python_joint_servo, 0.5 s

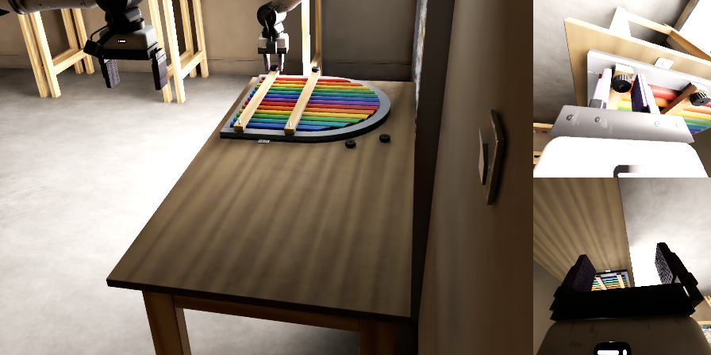R joints 65 7 -85 93 65 -92 84, 442 74 297, 0 0 -100, 0 -100 0, 94. L joints -60 29 -65 86 -59 -52 111, -341 159 57, 0 0 -100, -9 100 0, 33. Torso joints 618. Base. Camera 1387 594 669, -83 -23 -50, -24 97 -6
right.servo_j([1.134, 0.118, -1.490, 1.615, 1.139, -1.613, 1.470])
right.gripper.move(0.094)
left.servo_j([-1.040, 0.505, -1.135, 1.507, -1.031, -0.911, 1.934])
left.gripper.move(0.033)
torso.move(0.618)
base.move(0.000, 0.000, 0.000)

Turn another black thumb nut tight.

left.servo_j([-1.021, 0.511, -1.166, 1.506, -1.020, -0.928, 2.228])
left.gripper.move(0.016)
